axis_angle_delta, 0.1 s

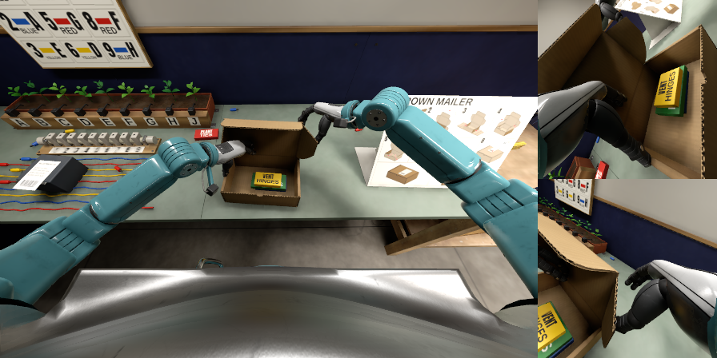R 515 -117 175, 2 42 -91, 95 28 15, 70, tips 12 6 124, 21 90 125, 4 91 125. L 459 96 99, 30 -5 -95, -64 73 -24, 96, tips 12 13 122, 21 -106 124, 6 -104 126. Base. Head 0 57. Camera 93 -1 565, 54 0 -84, 0 -100 0

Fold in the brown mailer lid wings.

right position: 0.1 0.2 -0.1; rotation: 0.57 0.82 -0.06 0.2; gripper: 7.5; thumb: 0.4 -0.5 0.0; index: 0.0 0.0 0.0; middle: 0.0 0.0 0.0
left position: 0.2 0.1 -0.5; rotation: -0.76 0.00 0.64 0.8; thumb: 0.7 -0.3 0.1; index: 0.0 0.0 0.0; middle: -0.2 -0.3 -0.1
base: 0.0 0.0 0.0
